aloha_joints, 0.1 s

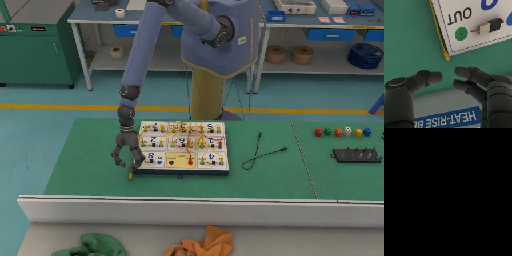R joints -7 133 -72 94 6 15 80, 326 -1094 80, 28 -32 -90, 90 42 13, 22, tips 0 -23 159, 15 22 160, -15 21 160. Torso joints 554. Base. Camera 1166 -1550 1194, -50 53 -68, 71 70 2
[-0.130, 2.313, -1.252, 1.647, 0.110, 0.268, 1.402, 0.14, 0.000, -0.023, 0.159, 0.015, 0.022, 0.160, -0.015, 0.021, 0.160, 0.554, 0.000, 0.000, 0.000]

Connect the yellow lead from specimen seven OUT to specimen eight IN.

[-0.133, 2.273, -1.236, 1.645, 0.082, 0.233, 1.458, 0.15, 0.000, -0.023, 0.158, 0.015, 0.022, 0.160, -0.015, 0.021, 0.160, 0.555, 0.000, 0.000, 0.000]
